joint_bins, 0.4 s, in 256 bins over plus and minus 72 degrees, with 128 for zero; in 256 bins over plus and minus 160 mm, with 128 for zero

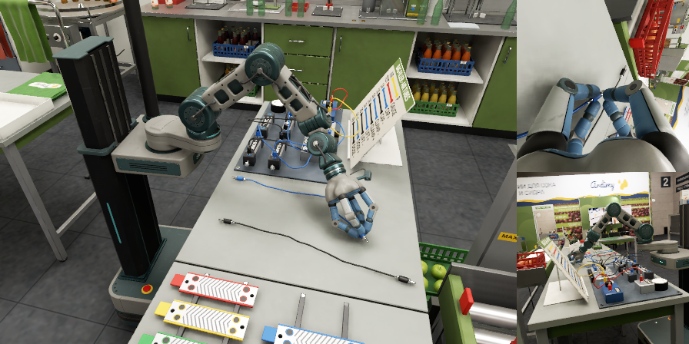R joints 17 -11 44 102 38 -8 83, 726 -313 889, 48 -66 -57, -34 -74 58, 14, tips 0 -20 155, 13 0 152, 0 13 152, -20 0 155. Torso joints 568. Base. Camera 572 -1043 1584, -14 80 -59, 99 17 -1

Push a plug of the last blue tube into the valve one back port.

128 128 123 130 128 130 126 26 128 129 128 128 128 128 128 128 128 128 128 128 128 128 128 128
